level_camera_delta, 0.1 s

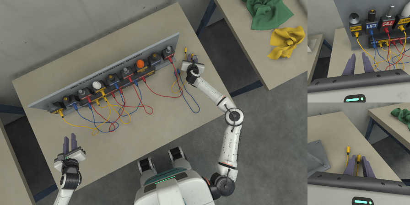R 249 1267 446, 14 71 69, 98 0 -20, 26. L -419 1044 -54, -32 70 63, 89 0 46, 26. Base. Camera 1284, 0 99 12, 100 0 0

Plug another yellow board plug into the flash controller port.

R500500500500500500474 L500500500 B500500500
